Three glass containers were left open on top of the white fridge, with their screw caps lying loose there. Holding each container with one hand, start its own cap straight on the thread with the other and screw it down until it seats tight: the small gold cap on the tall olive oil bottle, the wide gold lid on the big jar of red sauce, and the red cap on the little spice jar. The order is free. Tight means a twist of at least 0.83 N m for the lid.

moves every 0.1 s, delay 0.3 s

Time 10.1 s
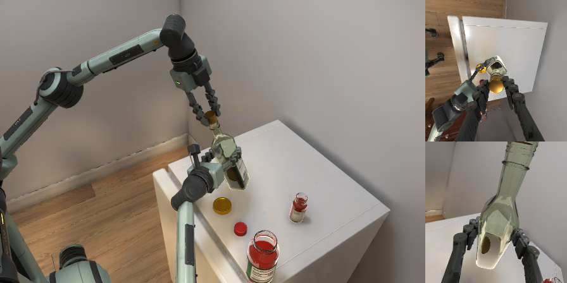C542 R512666425542522588589472464061e486662287 L500630423531595504570474567031e406612427

L501503500
L501504500
L501505500
hold
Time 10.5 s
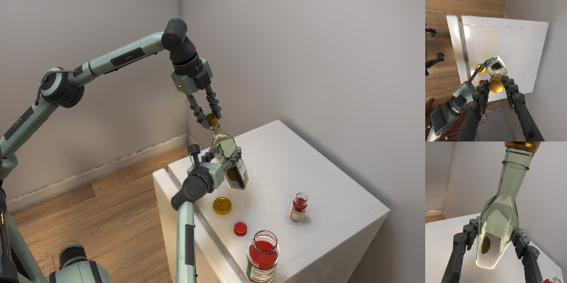C542 R512666425542522588589472464061e486662287 L501632423531595505570474567031e406613428

L500501500
hold
hold
hold
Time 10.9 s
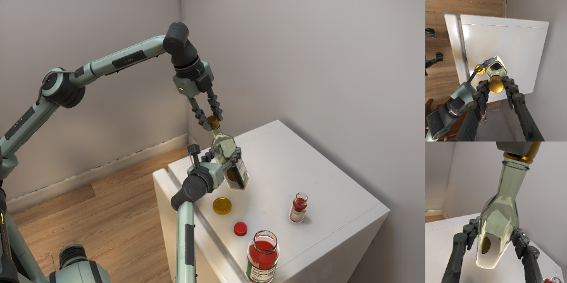C542 R512667425542523588589472464061e486662287 L502634423531595505569473567031e406613429

hold
hold
L499501499
hold
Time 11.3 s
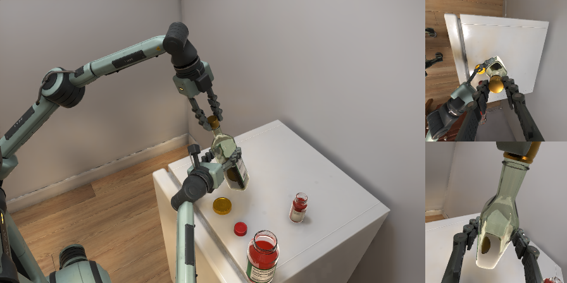C542 R512666425542523588589472464061e486662287 L502634423532595505569473567031e406613429

hold
hold
L499500500504513501500
L499501500508526502500
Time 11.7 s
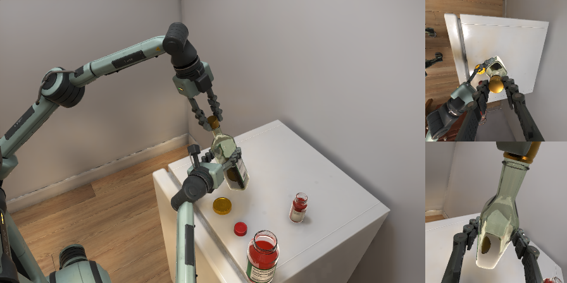C542 R512667425542523588589472464061e486662287 L502634423532595505569473567031e406613429

L499501500511535503500
L499501500513541503500
L499501499514543503500
L499501499514543503500
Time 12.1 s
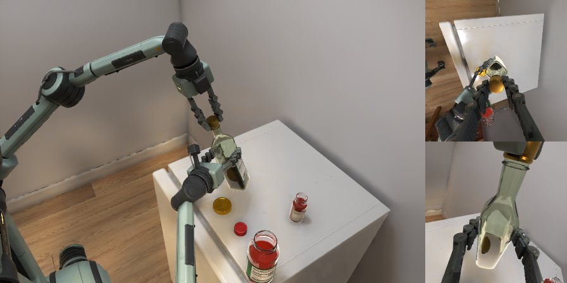C542 R512666425543523588589472464061e486662287 L501634423532595505581470551031e406613430

L499501500514543503500
L499501500514543503500
L499501500514543503500
L499501499514543503500
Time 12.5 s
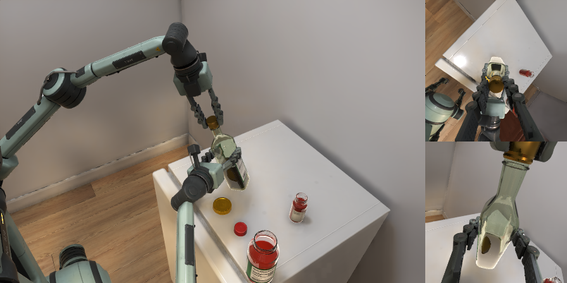C542 R512666425542522588589472464061e486662287 L502634423532595505594469487031e406614430

L499501499514543503500
L499501500514543503500
L500501500514543503500
L500501500515543503500
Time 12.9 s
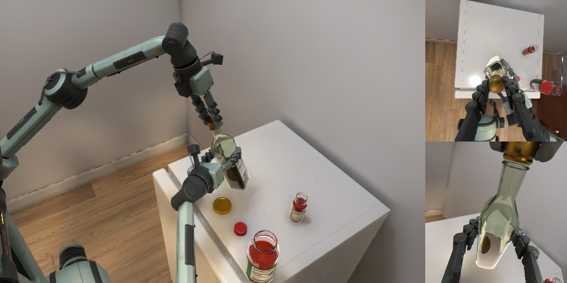C542 R512666425542522588589472464061e486662287 L501634423532595505565481427031e407615431

L499501499515543503500
L499501499514543503500
L499501500514543503500
L500501500514544502500
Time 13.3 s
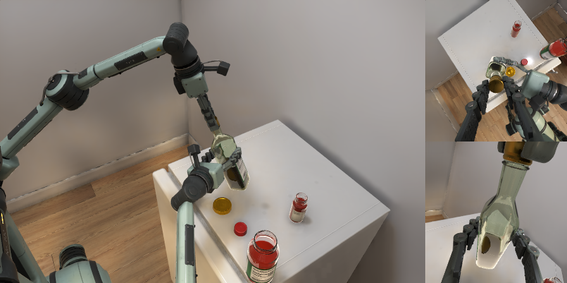C542 R512667425542522588589472464061e486662287 L502634423532595505507502400031e408616431

L500501500514543502500
L500501500514543503500
L500501499515543503500
L499501499514543502500
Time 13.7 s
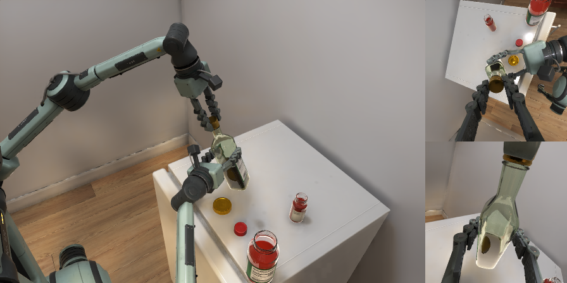C542 R512667425543522588589472464061e486662287 L502635423532595504445522420031e408617431

L499501500514544502500
L500501500514544502500
L500501499514543503500
L500501499514543503500
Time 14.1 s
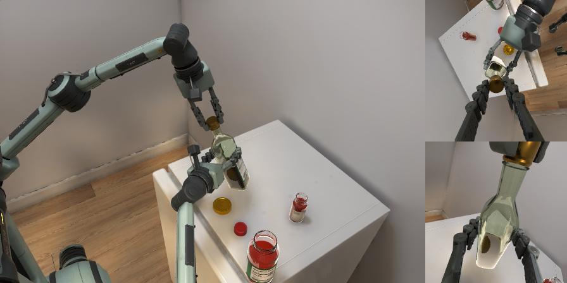C542 R512666425543522588589472464061e486663287 L502635423531595505408532475031e408618431

L500501499514543502500
L499501500513542502500
L499501500511535502500
L499501499508527502500
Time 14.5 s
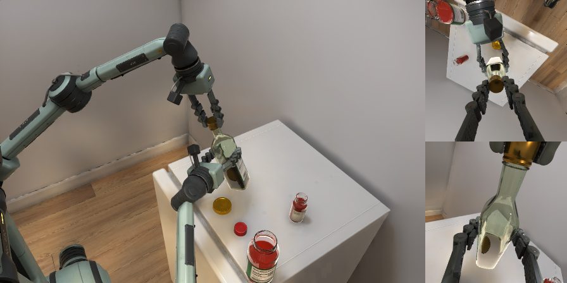C542 R512667425543522588589472464061e486662287 L502635423531595505413526543031e409618431

L499501499507522502500
L500501500506518502500
L500500500503511501500
hold
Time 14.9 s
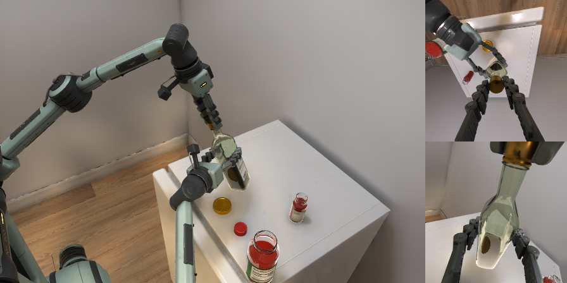C542 R513666425544522587588472462061e486663287 L502635423532595505445514582032e409619432

hold
L500501500501501500500
hold
L500500500501502500500
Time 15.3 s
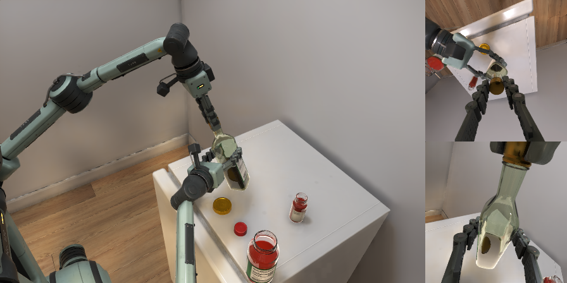C542 R513666425544523587589473463061e486662287 L502635423531595504459509591031e409619431

L500500501503507500500
L500500500505513500500
L500501500505515501500
L500501500504513501500
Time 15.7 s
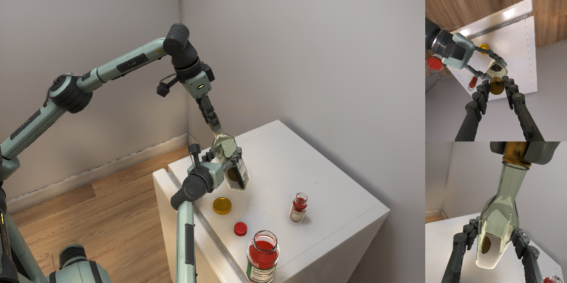C542 R513666425544523587589473463061e486662287 L501635423531595504459509591031e409619431

L500501500503509500500
L500501500502506500500
hold
hold
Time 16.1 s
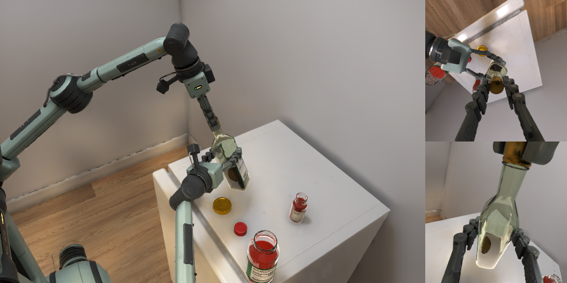C542 R513666425545522587588473461061e486663287 L502635423531595504474504596031e409619431

L500501499501502500515
hold
hold
hold
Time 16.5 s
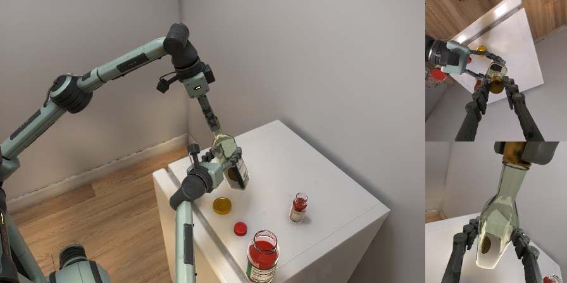C542 R513666425545522587588473462061e486663287 L502635423531595504477503597031e409619431

L499499500
hold
hold
hold
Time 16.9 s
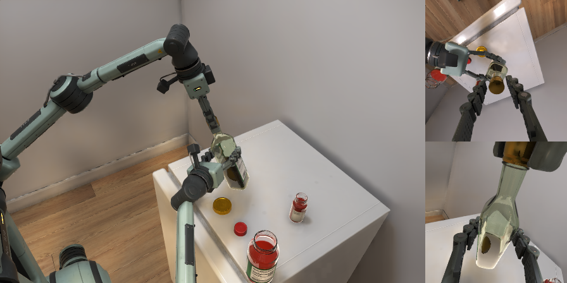C542 R512666425542522588589472464061e486662287 L502635423531595504478503597046e409619431

hold
L497495500
R500498500 L494488500500499499500
R503498501501501500500 L486480500498493496500
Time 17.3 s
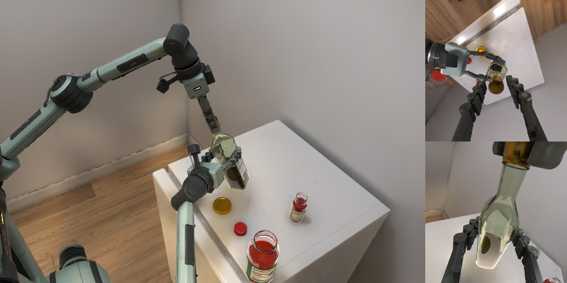C542 R512666425542522588589472464061e486662287 L502635423531595504478503598046e409619431

R508498503501504501500e501498507 L478475500496486492500e472487526
R516498507501508503500 L470476502492477487500
R523497510501512505500 L464481502488470484500
R532498512501516507500 L464489500484468485500
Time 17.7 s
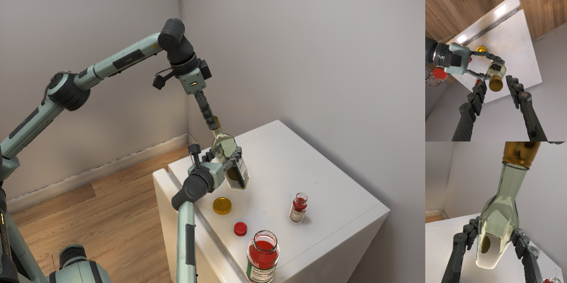C542 R513666425543522588589473463061e486662287 L499630423533594505474504596046e406617433

R538497513502518507500e502499534 L466496496481468487540
R541498513503519508500e501498538 L470504492478469489540e467505526
R542498512503520508500e499499542 L474510489476470492540
R541498511502520508500e496494542 L477516486474471495540
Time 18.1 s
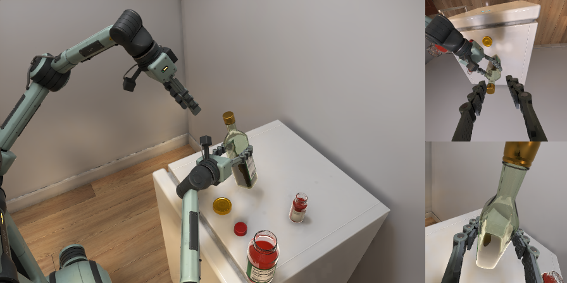C542 R523666429555526579583480448061e487662297 L485622424551586508441528576046e388614451

R540501510502519508500 L480523484473471498540
R536501509502517507500 L484526482472471501540e490508511
R530500507502514505500 L486528480472472502532e493505510
R520502504501510504500 L488532477472473505500e497507508
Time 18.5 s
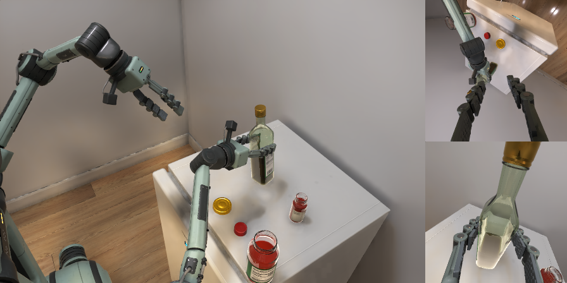C542 R542666435572532561566492426061e487661314 L473626419560580505422556528056e375617461

R513505502500506502500 L491536477472473507500
R506503500501503501500 L495538475472472510500
R501503499 L496539475473472511500
R499501500 L498538475475474512500
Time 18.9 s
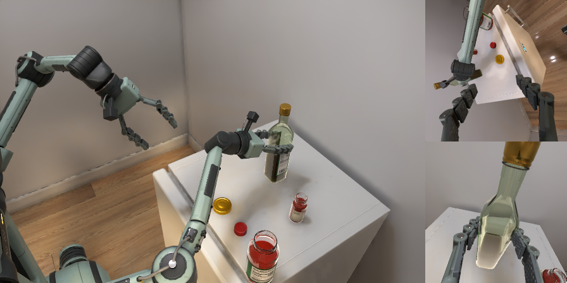C542 R555668438580538545549500413061e483659330 L466639411557582496421553469088e372620465

R500501500499500500526 L499535477478477512500
R500500500 L499526483484484509500
L499516490490490505500
L500507496495495503500
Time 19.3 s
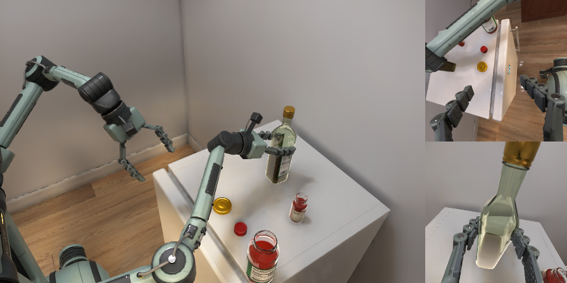C542 R557670439581539544547501412061e483660332 L465656400547587484439519423100e376625466

hold
L500500500
hold
hold
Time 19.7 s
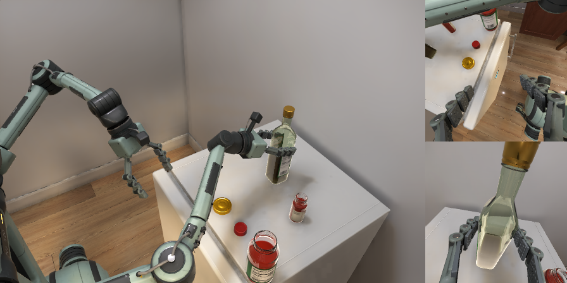C542 R557669439581539543547500412075e483659332 L465664395542588477453500412100e378628467

hold
hold
hold
L501500500
